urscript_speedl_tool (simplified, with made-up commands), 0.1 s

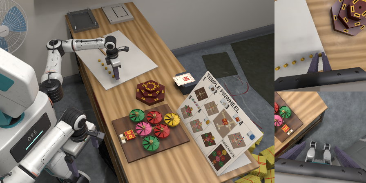R -206 924 511, 0 100 0, -44 0 -90, 128. L -132 1105 1174, 7 100 2, 36 0 -93, 15. Base. Camera 1160, 0 73 69, 100 0 0

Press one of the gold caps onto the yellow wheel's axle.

right: speedl(in_tool([0.000, 0.000, 0.000, 0.00, 0.00, 0.00]), a=5)
right: rq_move(0)
left: speedl(in_tool([0.067, 0.125, -0.179, 0.00, 0.00, 0.00]), a=5)
left: rq_move(255)
set_base([0.000, 0.000, 0.00])
